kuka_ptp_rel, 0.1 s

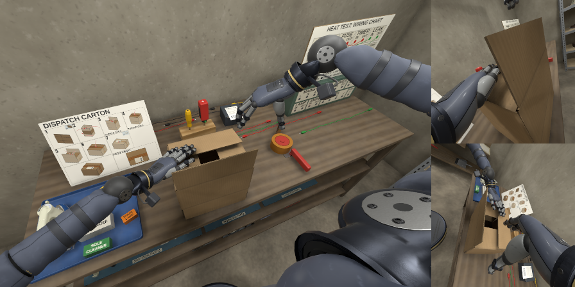R joints 49 91 -42 117 113 -64 -34, 416 -341 415, 0 0 -100, 54 84 0, 96, tips 15 -12 123, 21 106 124, 4 106 125, -12 106 122, -28 103 103. L joints 49 24 -78 90 67 -21 1, 495 -110 210, -1 -50 -87, -52 74 -42, 29, tips 55 -104 75, 27 -143 97, 4 -153 102, -18 -145 98, -40 -124 83. Torso joints 872. Base. Head -28 48. Camera 119 -38 782, 59 -32 -74, -47 -88 0

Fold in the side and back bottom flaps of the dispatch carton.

R: PTP_REL {A1 0.01, A2 0.05, A3 0.01, A4 0.14, A5 -0.02, A6 0.06, A7 0.09}
L: PTP_REL {A1 1.02, A2 2.15, A3 1.17, A4 3.25, A5 0.09, A6 -1.90, A7 1.60}
L: GRIP(29.1)
